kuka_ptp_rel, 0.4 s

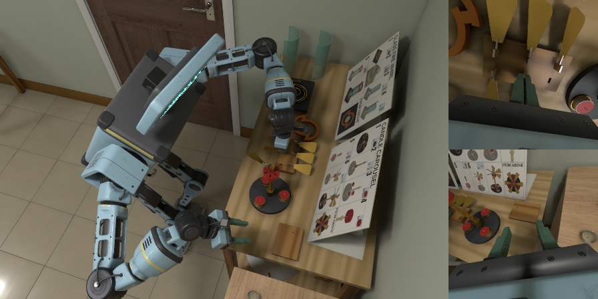R joints 77 68 -32 133 -116 63 28, 524 -249 154, 70 40 -60, 50 -87 0, 49. L joints 129 38 -99 102 -89 83 -111, 530 172 38, 5 1 -100, 7 -100 0, 2. Torso joints 320. Base. Camera 706 -661 1311, -26 49 -83, 92 37 -7

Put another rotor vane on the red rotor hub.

L: PTP_REL {A1 0.13, A2 -1.32, A3 1.20, A4 -4.46, A5 4.94, A6 2.97, A7 -3.56}
L: GRIP(0.0)
